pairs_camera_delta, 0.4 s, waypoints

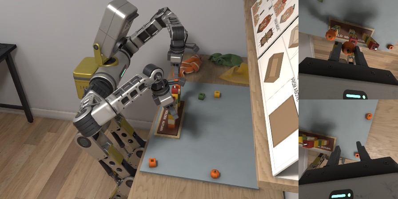R 98 50 1201, 40 69 60, 21 57 -79, 47. L 134 -124 1433, 4 80 59, -22 59 -78, 36. Base. Camera 1027, -4 -81 -59

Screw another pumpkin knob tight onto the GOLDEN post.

R: position x=+0 y=+0 z=+0 | L: position x=-11 y=+9 z=-17 rotation rx=-0.3 ry=-0.1 rz=+0.1 grip=-10 | base forward=+0 left=+0 turn_left=+0.0
